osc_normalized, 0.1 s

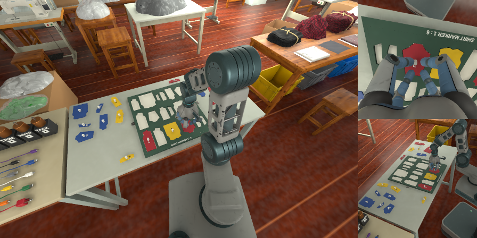R 478 82 53, 1 0 -100, 28 96 0, 29, tips 0 -24 157, 24 0 157, 0 23 158, -23 0 157. Base. Head -4 54. Camera 13 158 722, 59 -4 -81, -6 -100 0

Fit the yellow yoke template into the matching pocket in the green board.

[-0.049, 0.097, 0.026, 0.001, -0.002, 0.102, 0.62, 0.000, 0.000, 0.000, 0.000, 0.000, 0.000, 0.000, 0.000, 0.000, 0.000, 0.000, 0.000, 0.000, 0.000, 0.000, 0.000, 0.000]
